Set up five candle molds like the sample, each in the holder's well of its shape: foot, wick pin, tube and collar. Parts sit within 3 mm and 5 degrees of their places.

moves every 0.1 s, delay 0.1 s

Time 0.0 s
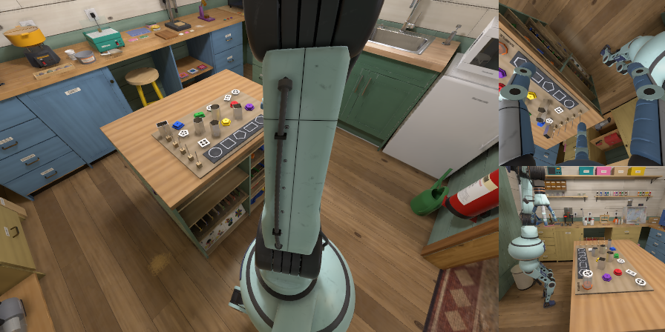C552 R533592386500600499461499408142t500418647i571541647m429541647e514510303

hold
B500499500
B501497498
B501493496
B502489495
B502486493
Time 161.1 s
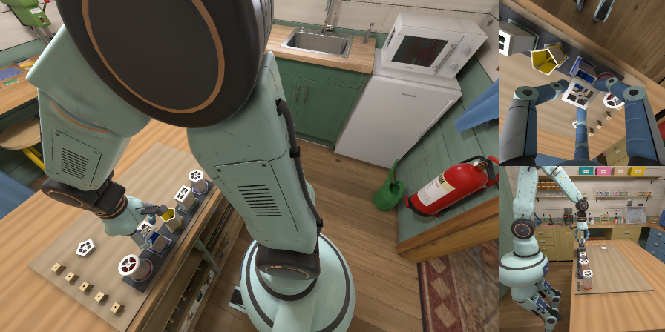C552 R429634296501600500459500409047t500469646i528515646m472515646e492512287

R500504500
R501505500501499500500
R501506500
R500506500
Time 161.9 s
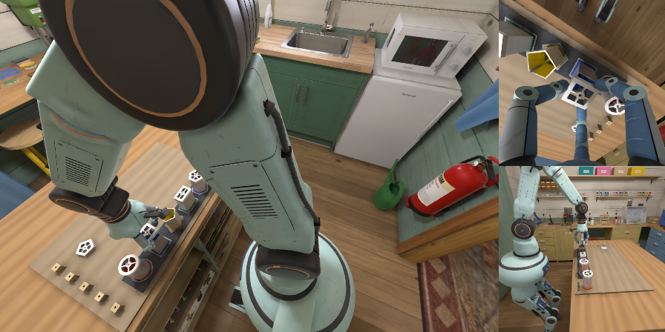C552 R429638296501600501461501408047t500469646i528515646m472515646e489513288

R500505498
R500506498
R500506498
R500506499
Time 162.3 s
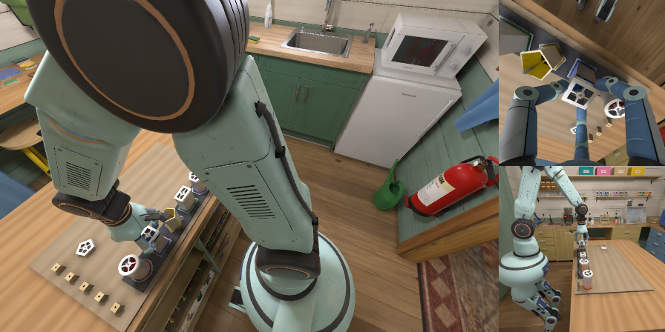C552 R429641295501600501461501408047t500469646i528515646m472515646e487514288

R500505500
R500505500
R500506500
R500505500
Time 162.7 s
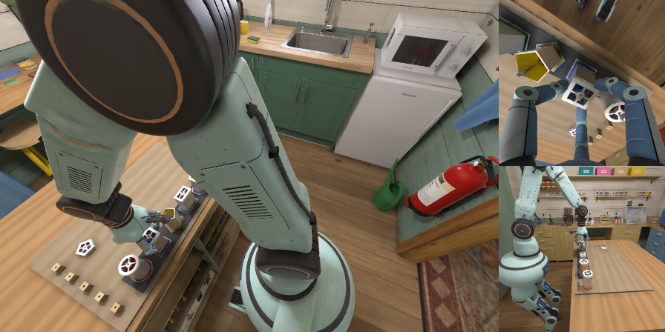C552 R429643295501600501461501408047t500469646i528515646m472515646e486514288

Rt500506498i490496497m510496497
R500500500
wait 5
R500500500t500504499i493497498m508497498
R500499500t500501500i497499500m503499500
Rt500499500i501500500m499500500
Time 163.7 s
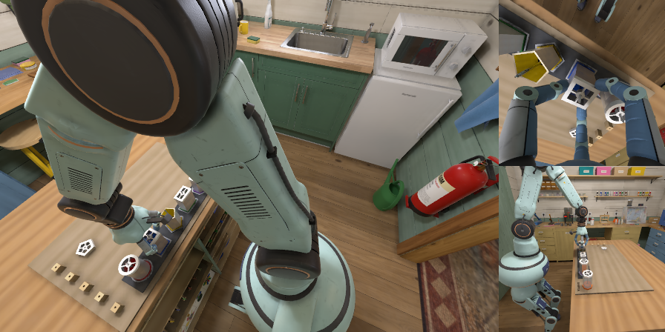C552 R429643295501600501461501408047t500469646i528515646m472516646e485514288

R500499500t500497500i502501500m497501500
R500499500t500495500i504502500m496502500
R500497500t500493500i505504500m495504500
R500492500i504503500m497503500
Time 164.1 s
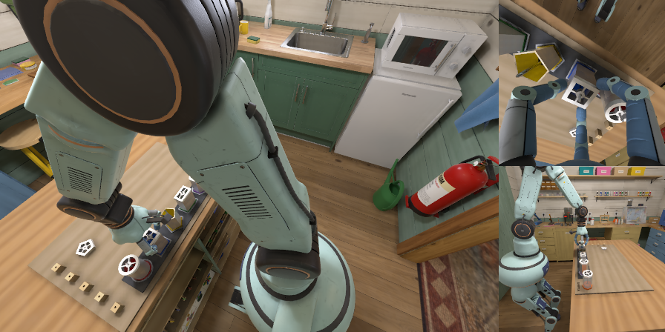C552 R429643295501600501461501408054t500465646i531517646m469517646e485514288

R499486500
R492478500500502500500
R482475499500504500500
R469479499500506500500
